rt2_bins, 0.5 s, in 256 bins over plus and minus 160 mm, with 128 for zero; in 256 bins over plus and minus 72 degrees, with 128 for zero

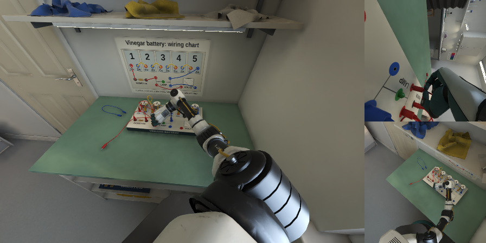R 569 -317 922, 71 34 -61, -43 90 0, 0, tips 16 40 106, 18 56 109, 7 45 63, -10 43 56, -22 42 51. Base. Head -45 45. Camera 56 -61 1483, 49 -50 -72, -71 -71 1

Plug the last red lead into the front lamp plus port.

0 127 129 123 128 128 128 255 128 128 128 128 128 128 128 128 128 128 128 128 128 128 128 128 128 128 128 128
